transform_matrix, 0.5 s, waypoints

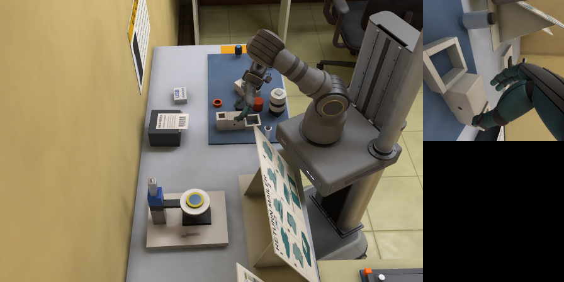R 239 -254 84, 57 -23 -79, 38 92 0, 58, tips 13 4 105, 18 75 105, 3 75 105. Base. Camera 792 702 1225, -27 -59 -76, -89 45 -3
matrix: -0.727 0.381 0.571 0.239 0.300 0.925 -0.234 -0.254 -0.618 0.001 -0.787 0.084; gripper: 0.058; thumb: 0.013 0.004 0.105; index: 0.018 0.075 0.105; middle: 0.003 0.075 0.105
base: 0.000 0.000 0.000

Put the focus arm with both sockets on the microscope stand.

matrix: -0.729 0.373 0.574 0.250 0.294 0.928 -0.229 -0.258 -0.618 0.001 -0.786 0.057
